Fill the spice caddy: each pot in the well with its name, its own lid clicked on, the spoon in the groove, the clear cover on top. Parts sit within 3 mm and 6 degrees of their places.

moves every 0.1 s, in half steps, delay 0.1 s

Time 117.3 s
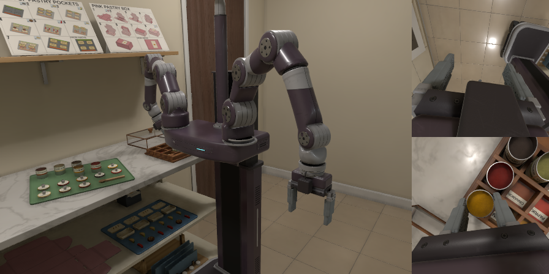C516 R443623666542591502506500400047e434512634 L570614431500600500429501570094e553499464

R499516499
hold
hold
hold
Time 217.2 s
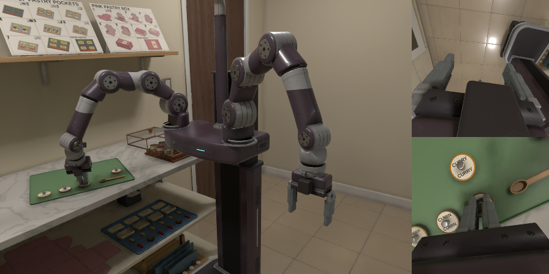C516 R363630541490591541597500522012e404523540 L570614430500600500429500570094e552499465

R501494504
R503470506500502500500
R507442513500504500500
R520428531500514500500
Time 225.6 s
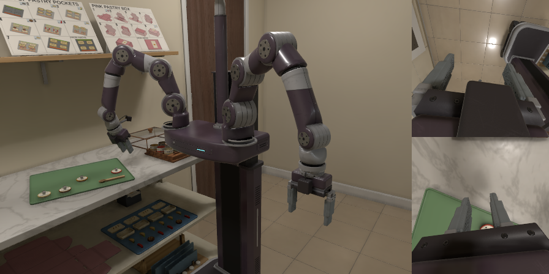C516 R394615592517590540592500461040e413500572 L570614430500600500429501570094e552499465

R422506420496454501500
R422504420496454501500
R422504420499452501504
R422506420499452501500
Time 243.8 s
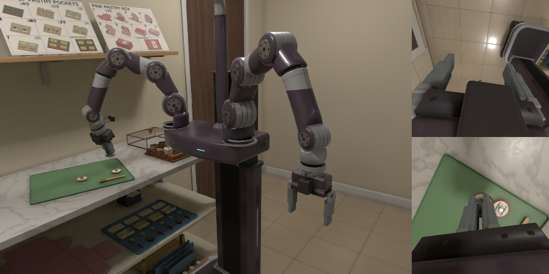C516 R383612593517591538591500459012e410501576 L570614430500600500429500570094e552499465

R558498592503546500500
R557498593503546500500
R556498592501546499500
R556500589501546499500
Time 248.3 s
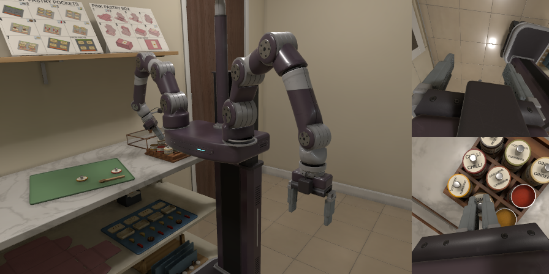C516 R433616655550586504507500400012e426508624 L570614431500600500429500570094e552499465

hold
hold
R506506500499500510500
R508514500499500518500
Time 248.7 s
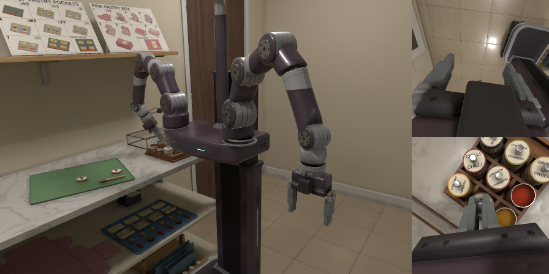C516 R433617655547588503507500400012e427508624 L570614431500600500429501570094e552499465

R506514500500500514500
R503510500
R500506500
R499502499500500500512
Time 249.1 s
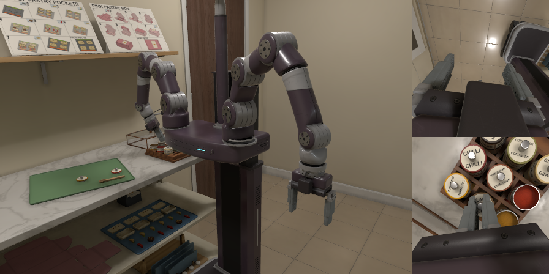C516 R434619655542591503507500400012e429507625 L570614431500600500429500570094e552499465

hold
hold
R500500500
R499496499
R494474492500496500500
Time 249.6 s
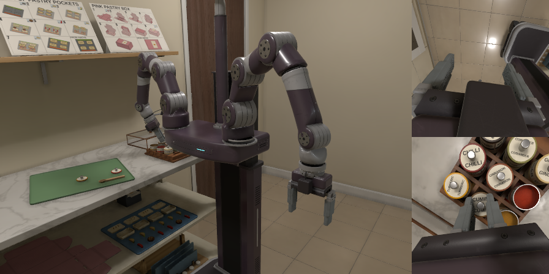C516 R434619655542591503507500400024e429507625 L570614431500600500429501570094e552499465

R487452479500490500504
R474452455500482500500
R462464434499472499503
R454480421499466499500
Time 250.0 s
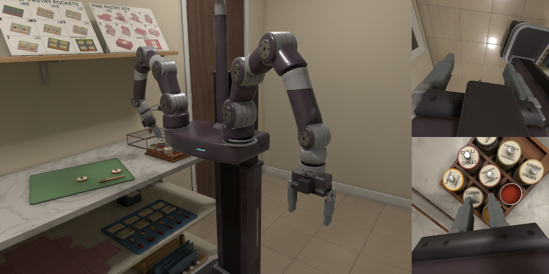C516 R428610645541591510521501402031e428499614 L570614431500600500429501570094e552499465

R452492418499464499504
R452498418497464500500
R450500417499466501504
R452502418499466501500
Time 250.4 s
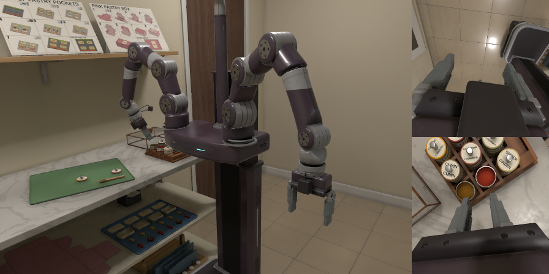C516 R417609627537590521547501412039e423496599 L570614430500600500429501570094e552499465

R452502418497464500503
R450502417497464500500
R450500417497464500504
R449500418497464500500
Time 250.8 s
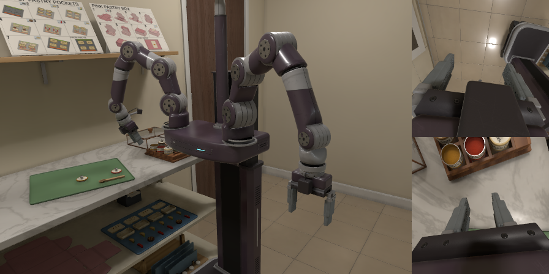C516 R406609609530590530570501428046e419495586 L570614430500600500429501570094e552499465

R449502418497464500503
R450502417497464500500
R450504417497464500504
R449514418499464501500
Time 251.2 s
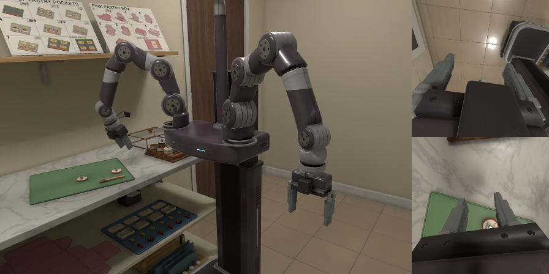C516 R395609590521590537587500451053e416497572 L570614430500600500429501570094e552499465

R452524424499468501500
R464534445497476500500
R481540470497486500500
R491528489
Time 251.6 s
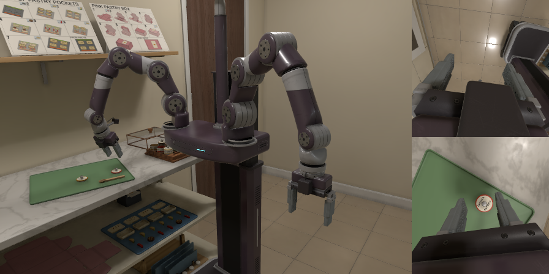C516 R387616578514590540594500467053e411503563 L570614430500600500429500570094e552499465

hold
R501500501
hold
hold
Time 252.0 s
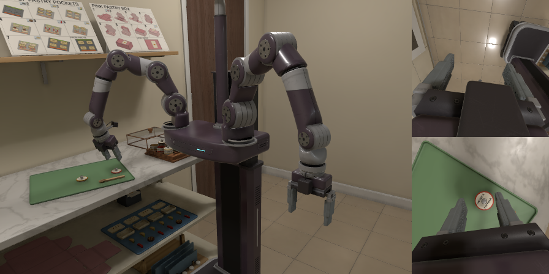C516 R387617577514591540595500468053e410504563 L570614430500600500429500570094e552499465

hold
R500500503
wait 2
R504516504500500500484
R506534506500498500477
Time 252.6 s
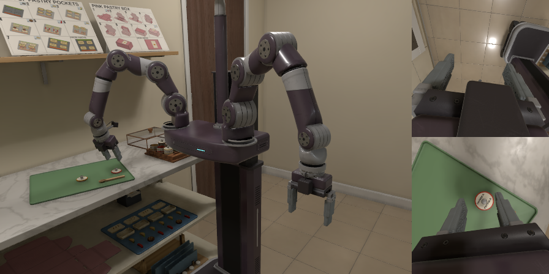C516 R387619578514591540595500467041e409505563 L570614430500600500429500570094e552499465

R504542504
R503542503
R501536501
R501530501
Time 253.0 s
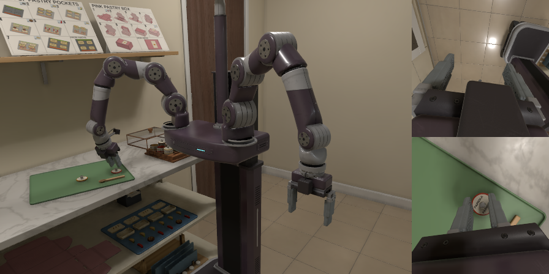C516 R388628578514591540595500468030e405512562 L570614430500600500429500570094e552499465

R501518501
hold
hold
hold
R500500503500500500470
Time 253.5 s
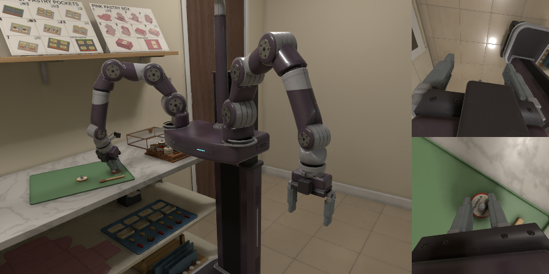C516 R388630578513591540595500468030e404514561 L570614430500600500429500570094e552499465

hold
hold
hold
R501484501500502500500
